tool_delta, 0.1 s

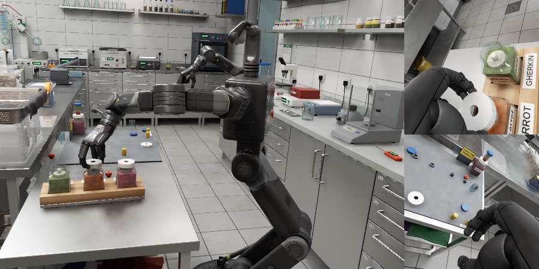R -70 283 1960, 0 100 0, -100 0 6, 30, tips 15 25 125, 24 69 126, 6 69 125, -10 40 66, -21 39 60. L -362 449 1203, 0 100 0, 55 0 84, 50, tips 14 -13 125, 24 -79 125, 7 -78 125, -10 -43 56, -22 -41 51. Base. Camera 585, 1 26 96, 100 -5 0

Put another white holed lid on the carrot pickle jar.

R501500499500500500501t500500500i500500500m500500500r500501499l500500500 L500499502500500553485t505452484i497526494m500523493r500500500l501501501 B500500500
